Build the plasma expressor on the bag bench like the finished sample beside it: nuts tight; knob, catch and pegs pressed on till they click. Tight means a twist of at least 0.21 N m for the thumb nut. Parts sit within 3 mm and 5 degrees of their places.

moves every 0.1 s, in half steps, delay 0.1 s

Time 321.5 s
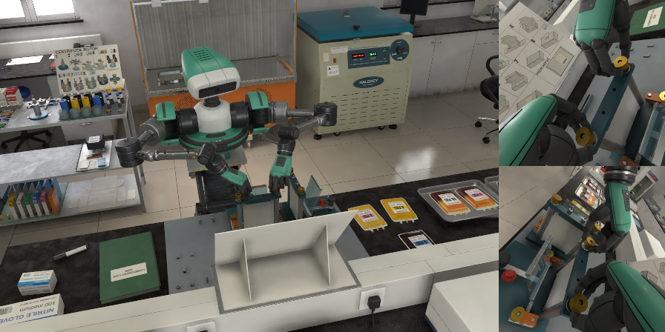C532 R478742585499600500600501496022t514529624i523566625m506565625r490540564l479539557e376704607 L515742595500600502544498590021t516471624i524435625m506435625r490460564l479460558e574707683

R502498501500606500500t503513497m499493498r500500497l501500498 L500496500498608504500r500500497l500500498
R501498503498608499500i499494499l500500498e521472499 L500496500497608501500l500500498
R502498501498610499500m500494498r500500497l500500498 L500498500499610502500r500500497l501499498
R502498501498618499500i499494498l500500498 L500498500499618502500
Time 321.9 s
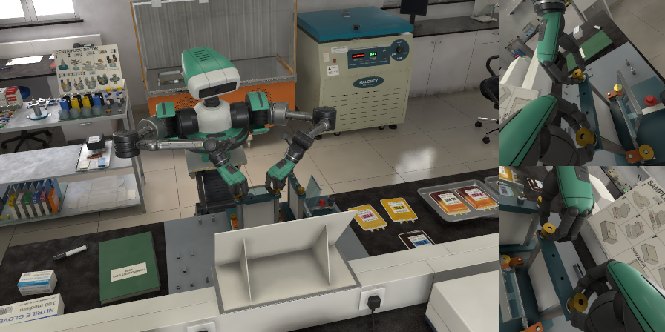C532 R478742586500600501572501430021t514530624i524566625m506565625r491540561l479540555e374695609 L515742594500600501593499536020t516471624i524436625m506436625r490460561l479460555e572708676

R503498499499618502500t502510497i499495498m500495498e592466492 L500498500499618502500t500491498i499506498m500505498l500500498
R502498501497584501500t501504499i500498499m500498499r500500501l501500500 L499498502498584499500t500496499i500502499m500502499r500500501l500501500
R502498501497534501500t500500499i500501500m499501500l500500501 L499496502498534499500t500501500i500499500m500499500l500501501
R500498500499466502500t501500500i500502501m500502500 L501498503499464497500t500501500i500498500m500498500
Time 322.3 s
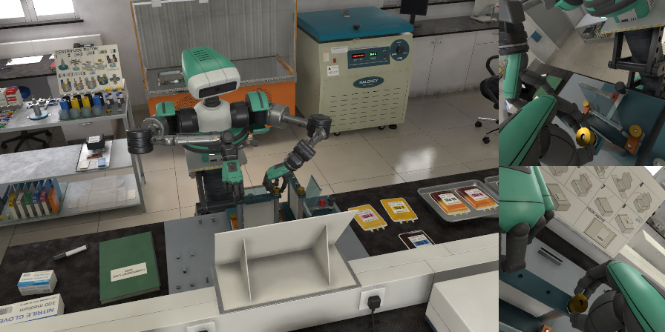C532 R478743586501600500514500401022t514528624i523565625m506565625r491540560l479540553e388691607 L516741594500600501596500471021t516472624i524435625m506435625r490460559l479460554e563710660

R500498500501412503500t501499500i500503501m500502500e432522505 L501498503501410498500t500502500i500498500m500498500e544494572
R497498501499384502500m500502500 L502498501501382498500
R497498501500380500500i500501500 L500498500500380500500
R498498499500386500500e454536506 L500500500500384500500t500499500
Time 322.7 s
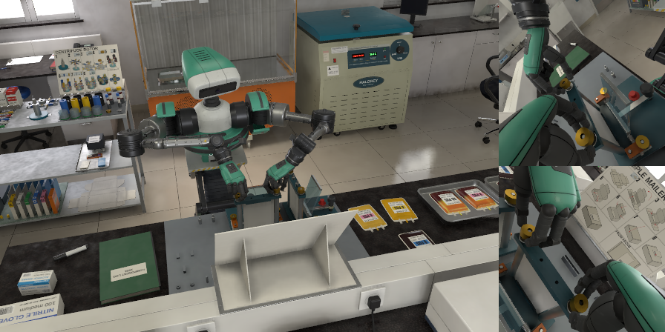C532 R478742586499600500566501425026t515527624i524568626m506567625r491540560l479540554e378694608 L516741595501600502596499528026t516474624i524433625m506433625r490460560l479461555e569709670

R501500498501390498500 L500500500499390502500
R501500498501392498500t500499500r500500502l500500502 L500500500497392501500i500499500m500499500
R501498498501392498500e530564486 L500500500498392499500r500500501l500500501
R500498500501390498500 L497500501500390500500
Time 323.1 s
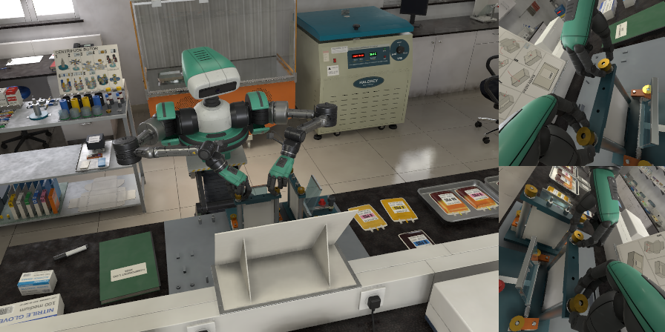C532 R478742586499600500599501490027t515526624i524568626m506568625r491540561l479540555e374702608 L516742595500600501550499587026t516473624i524432625m506433625r490460560l479461555e574707682

R500502500501384498500r500500502l500500502 L498498499500386500500r500500501l500500501e490482468
R500500500500384500500t500502500i500497500m501498500r499500504l500499504 L498498499500386500500t499499500i500502500m500502500r500500505l501500504
R502500501500418500500i500498500m501499500 L501498498498418499500i500501500m500501500
R502498501500468500500t501507499i500496499m500497499r500500501l501500500 L500498500498466499500t500494499i499503499m500503499r500500502l500500502
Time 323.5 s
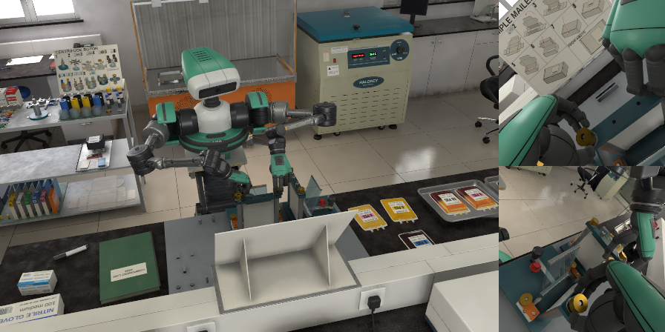C532 R478742586500600500579500561026t515526624i524567626m506567625r490540565l478539559e387711605 L515742594499600501477499597025t515473624i524433625m506433625r490460564l479461557e572704678

R500500500499534502500t501512497i499495498m500495498r500500497l501500497 L499500502501532498500t501489497i499505499m500505498r500500497l500500498
R497500501499586502500t501512497e423490510 L499500502503586499500t501486497i499505499m500506498r500500497e518506548
R499498502498612499500r500500497l501500497 L502500501500612500500t501487497i499505499r500500497l501499497
R499498502498614499500t502511497i500495499m500496499r500500497 L502498501499616502500m500505499r500500497l501499498
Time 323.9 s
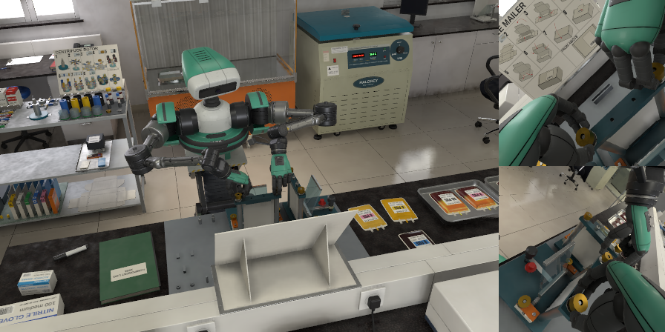C532 R478742585499600500593501536022t514529624i523565625m506565624r490540563l479539557e385711605 L515742595500600502505498600021t516471624i523435625m506435624r490460563l479461557e573705679

R502498501499612497500t503512497i500493499m499494499l501501498 L501500498499614502500i499506498m500506498l501499498
R502498501501612498500r500500497l500500498e467452512 L501500498499612502500t500488497r500500497l500500498
R499498502500612500500t503513497m500494498l500500498e495460504 L500498500499612502500l500500498
R499500502499618502500r500501497l500500498e525476495 L500498500499618502500r500499497l500500498
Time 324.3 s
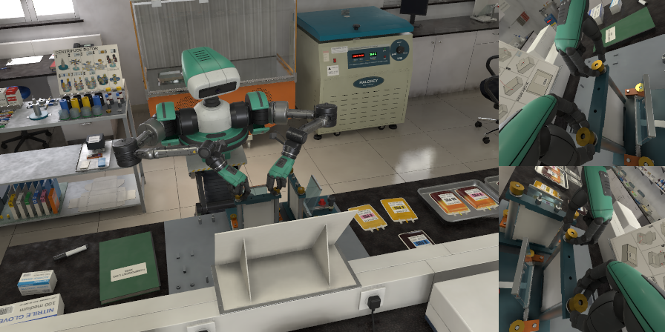C532 R478742586500600501592501461021t514529624i524565625m506565625r490540560l479539554e373704608 L515742595500600501573499568021t516471624i523435625m506435625r491460559l479460554e574707682

R502500501497624501500 L500500500501626503500
R500498500497628501500 L500498500499628502500e454504402
R500498500497614501500i498493498r499501499l500501499e585460492 L500498500499614502500t499488497r499499499l500499499
R500498500497572501500 L499498502499570502500
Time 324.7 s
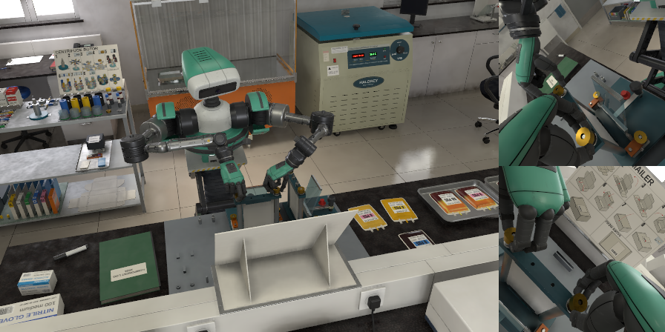C532 R478742586500600501533501406021t515529624i524565625m507565625r490541557l479539552e381699606 L516741594500600501600500490021t516471624i523435625m506435625r491459557l479460552e567709666

L499498502
R500498500t503513496i499494498r500501499l500501499 L499498502501504498500i500506499r500498499l500499499
hold
hold
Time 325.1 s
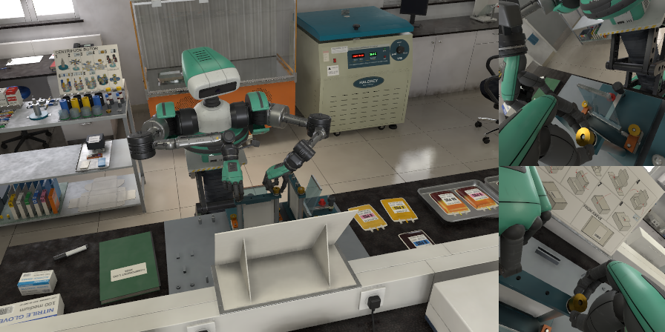C532 R478742586500600500513500401021t515529624i524565625m507564624r490542557l478541551e389696606 L516741594500600501595500470021t515471624i524435625m506435625r490458556l478458551e563709659

R500498500500502500500t503512497m499495498r500501499 Lt500488497i499505499
R500498500500494500500t501505499i500498499m500498499 L499500502500492500500t500495498i499502499m500502499
R502498501500452500500t499500500i500501500m500501500r500499500e458508503 L500500500500452500500t500501500i500499500m500499500
R502498501500406500500t500499500r500499501 L500500500500408500500t500501500
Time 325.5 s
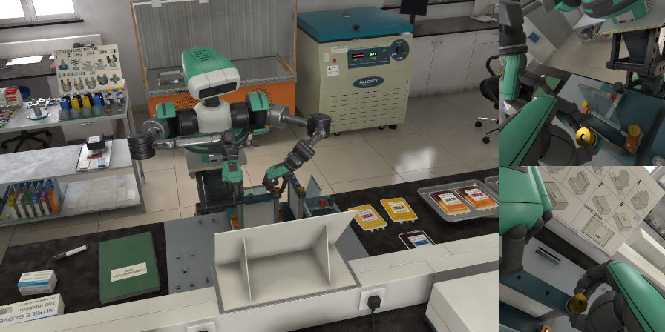C532 R478742586500600500516500401022t515528624i524565625m506564624r490542556l478541551e389696606 L516741594500600501597500474021t514472624i524435625m507435625r490457556l478458551e563709659

R499498502500384500500t500499500i500502500m500502500e420528510 L502498501500384500500t501501500i500498500m500498500
R497500501500382500500 L499498502500382500500t501502500m500498500
R498500499501384498500 L500500500498384499500i500499500
R500500500501386498500 L500502500498386499500t500501500
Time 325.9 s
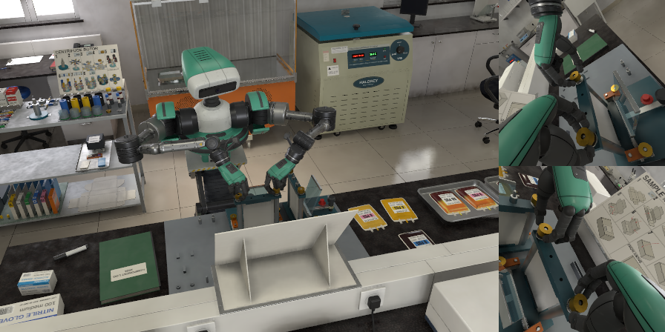C532 R478742586499600500580501440025t515527624i524567625m506567625r490541557l478541551e376701607 L515742595500600502588499548026t515474624i524433625m507432625r490457556l478458551e571708675

R500500500501388498500 L500498500500388500500m500501500r500501501l500500501e512484542
R500500500501390498500 L497498501500390500500t500501500m500501500r500501502
R501500498501388498500 L498498499500388500500r500500503l500500502
R501500498501384498500e580520485 L498500499500384500500r500501502
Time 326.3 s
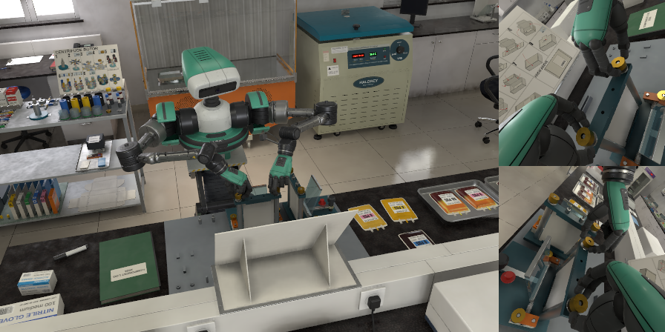C532 R478742586499600500599501512026t515526624i524567625m506567624r490541557l478541551e376708607 L515742595500600502530499596027t515474624i524433625m507433625r490458557l478458552e574706683

R500500500501390498500t500503500i500499501m500498501r500499509l501498509 L501498498500390500500t500497500i500503500m500503500r500502508l501503508
R502498501500428500500t500504499i500500501m500500501 L501498498498428499500i500501500m500501500l501503507
R501500503500480500500t501509498i499498499m500498499r500500505l500499505 L501500498498480499500t501492498i499503499m500503499r500501504l501502504
R499500502497544501500t501514496i499495498m500496498r500501498l500501498 L499500502501544498500t501487497i499505499m499505498r500499498l500500498e510502528
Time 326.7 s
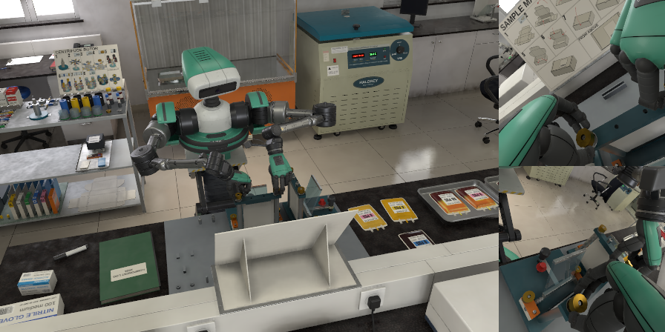C532 R479742585499600501575500566024t515527624i524567626m506566625r490540565l479539559e391712604 L516742594499600500470500595025t515474624i524434625m507434625r490460565l479461559e571704676

R499500502497592501500t501514496m500495498r500500497l501500497 L501500503503592499500t502485496i499505499r500500497l501500497
R499498502498614499500t502514497i500495499r500500497l501501498e409476514 L502498501500614500500t501487497i499505499m500505499r500500497
R502498501501614498500t502513497r500500497l501501498 L503498499499616502500i499506498m500506498r500500497l501499498
R502498501501612498500l500500498 L503498499499612502500t500488497l500500498
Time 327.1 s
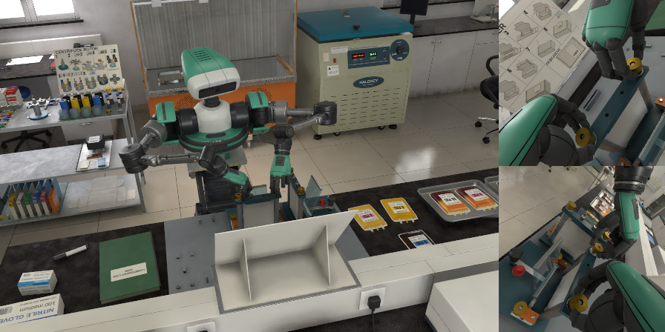C532 R478742585499600500599501513021t514529624i524566625m506565624r490541561l479540556e379710606 L515742595500600501528499596021t516471624i523435625m506435625r490460562l479461556e574705682

R502498501500610500500m500495498r500500497l500500498 L503498499499612502500r500500497l500500498
R502500501498614499500i499495499l500500498e501468503 L501498498499614502500t499488497r500499497l500500498e485506451
R502498501498620499500 L501498498501622503500
R502498501498626499500t503512497r500501498l500501498 L500498500501628503500
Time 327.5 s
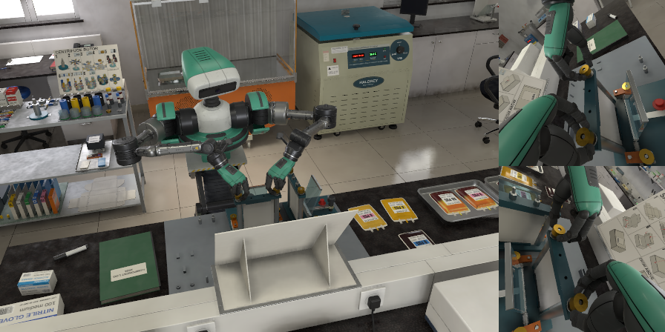C532 R478743586500600501581501441021t514529624i524565625m507565624r490541558l479540553e373703608 L515742595501600501587498550021t516471624i523435625m506435625r490459558l479460553e573708679

R503500499499628502500 L500498500500630504500r499499498l500499498e452506401
R501498498499608502500t502507498i499497499m500497499e583468491 L500498500500608504500t500494498i500504499m500503499r500500499l500500499
R501498498499562502500t500501500i500499500m500499500r500499501l500499501 L500498500501562503500t500499500i500501500m500501500r500500501l500500501
R500498500499500502500t500499500i500501500m500501500 L500498500500500500500t500501500i500499500m500499500
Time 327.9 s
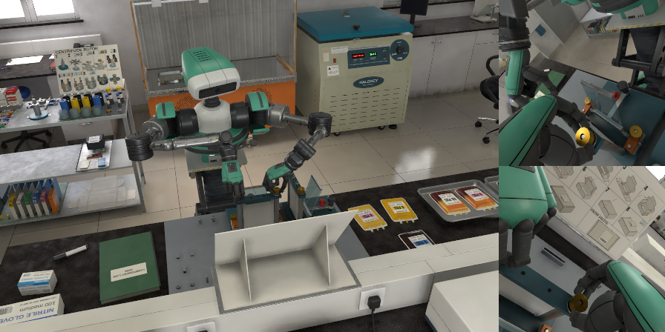C532 R478743586501600501516501401022t515529624i524565625m507565624r490541557l478541551e387697606 L516741594500600501596500474021t515471624i524435625m506434625r490458557l479460552e565708662

R500500500499436502500i500502500m500502500 L500498500501436498500t500501500i500498500m500498500r500500501
R500500500499394502500i500502500m500502500e421524509 L499498502500394500500t500501500
R497500501500380500500 L499500502500380500500
R498498499500382500500 L499500502500382500500
